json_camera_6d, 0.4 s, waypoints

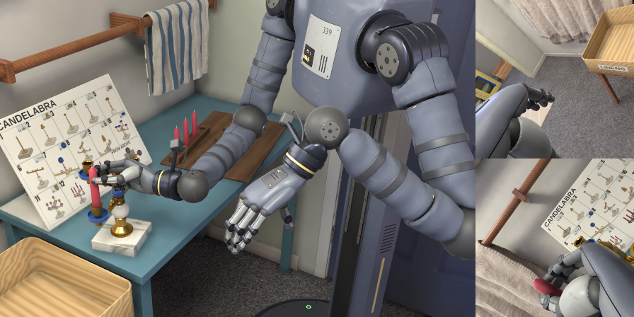R -320 43 1176, -92 19 -35, -40 -43 81, 14, tips 17 31 124, 24 59 126, 6 60 126, -10 43 56, -22 42 51. L 40 131 927, -3 87 49, 92 -18 36, 96, tips 15 12 123, 21 -105 124, 4 -107 125, -13 -107 122, -28 -104 102. Base. Camera 882, 3 -87 -49
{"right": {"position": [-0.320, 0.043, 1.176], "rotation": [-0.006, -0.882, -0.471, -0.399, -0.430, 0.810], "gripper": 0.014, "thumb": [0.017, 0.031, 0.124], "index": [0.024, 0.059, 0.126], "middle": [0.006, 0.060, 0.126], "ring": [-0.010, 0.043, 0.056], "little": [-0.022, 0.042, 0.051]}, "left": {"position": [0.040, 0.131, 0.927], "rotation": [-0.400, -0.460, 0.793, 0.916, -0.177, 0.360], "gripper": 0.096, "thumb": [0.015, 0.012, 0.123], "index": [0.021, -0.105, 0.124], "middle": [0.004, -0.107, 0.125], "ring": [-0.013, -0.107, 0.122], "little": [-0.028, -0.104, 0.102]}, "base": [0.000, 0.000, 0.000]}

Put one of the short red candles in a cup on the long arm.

{"right": {"position": [-0.320, 0.043, 1.176], "rotation": [-0.015, -0.881, -0.473, -0.399, -0.429, 0.811], "gripper": 0.027, "thumb": [0.017, 0.022, 0.125], "index": [0.023, 0.068, 0.126], "middle": [0.006, 0.068, 0.126], "ring": [-0.010, 0.042, 0.057], "little": [-0.021, 0.041, 0.053]}, "left": {"position": [0.039, 0.131, 0.927], "rotation": [-0.400, -0.460, 0.793, 0.916, -0.178, 0.359], "gripper": 0.096, "thumb": [0.015, 0.012, 0.123], "index": [0.021, -0.105, 0.124], "middle": [0.005, -0.106, 0.125], "ring": [-0.013, -0.107, 0.122], "little": [-0.028, -0.104, 0.102]}, "base": [0.000, 0.000, 0.000]}
